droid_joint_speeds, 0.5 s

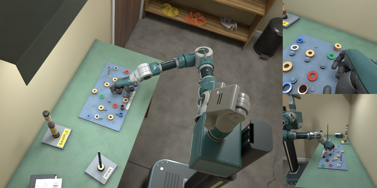R joints 18 76 -33 112 64 -39 47, 503 -275 58, 4 40 -91, 100 -10 0, 25, tips 16 19 106, 16 75 107, 6 43 74, -10 40 66, -21 39 60. Torso joints 646. Camera 335 460 1332, 3 -52 -85, -97 -22 10

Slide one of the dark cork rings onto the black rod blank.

[-0.13, 0.10, -0.02, -0.17, 0.11, 0.24, -0.07, 0.74, 0.000, 0.000, 0.000, 0.000, 0.000, 0.000, 0.000, 0.000, 0.000, 0.000, 0.000, 0.000, 0.000, 0.000, 0.000, 0.000]
